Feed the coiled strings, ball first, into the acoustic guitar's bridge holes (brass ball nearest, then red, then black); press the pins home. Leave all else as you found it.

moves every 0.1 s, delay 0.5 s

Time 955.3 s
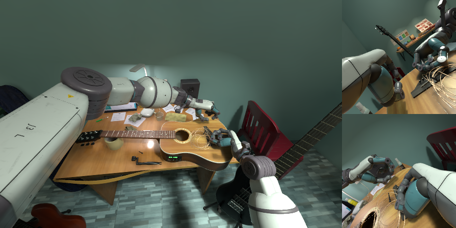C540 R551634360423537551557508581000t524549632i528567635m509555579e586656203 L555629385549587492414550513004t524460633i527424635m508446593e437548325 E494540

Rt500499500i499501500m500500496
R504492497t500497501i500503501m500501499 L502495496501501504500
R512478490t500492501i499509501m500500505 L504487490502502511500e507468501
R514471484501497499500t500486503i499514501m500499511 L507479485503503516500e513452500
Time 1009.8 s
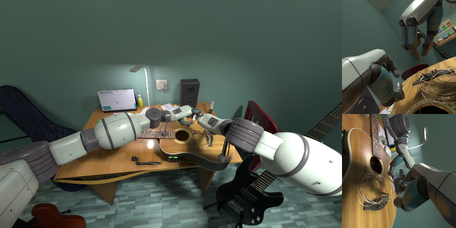C540 R545617358531578555427483566002t521542653i524574655m508555593e648598261 L532626381566571525434570474005t524460633i527424635m508446593e388594297 E494540

R496502502
R496502502
R496502502
R497502502
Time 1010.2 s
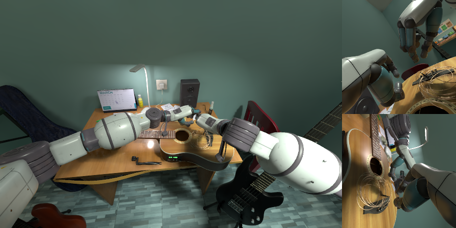C540 R543617359531578555427483566002t521542653i524574655m508555593e646600262 L532626381566571525434570474005t524460633i527424635m508446593e388594297 E494540

R497501502
R497501502
R497501501
R497501501
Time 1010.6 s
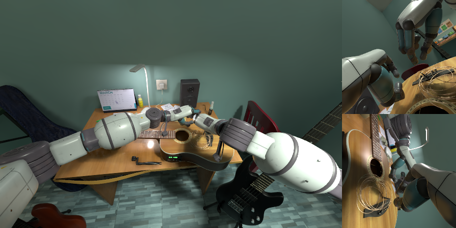C540 R541618360531578555427483566002t521542653i524574655m508555593e644602263 L532626381566571525434570474005t524460633i527424635m508446593e388594297 E494540

R498501501
R498501501
hold
R499500500
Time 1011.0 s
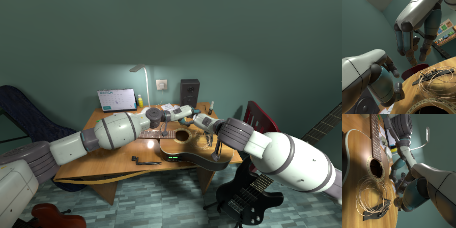C540 R540619361531578555427483566002t521542653i524574655m508555593e643604264 L532626381566571525434570474005t524460633i527424635m508446593e388594297 E494540

hold
R499501500
R499503501
R500504501e502498500
